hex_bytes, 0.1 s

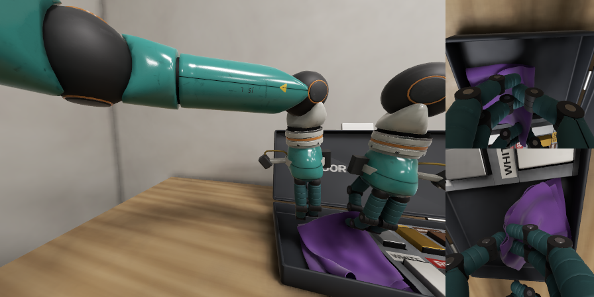R 258 181 257, -5 98 19, -33 16 -93, 0, tips 0 -23 143, 12 -7 142, -12 -7 143. L 173 173 292, 16 98 12, 32 -17 93, 0, tips 0 0 140, 12 -7 146, -12 5 143. Base. Camera 266, 0 14 99, 100 0 0

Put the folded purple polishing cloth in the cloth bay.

7FB7DA825800800800FFF80080080080080080080080080080B80D7EB800800800FFF8008178038008008008007ED807800800800
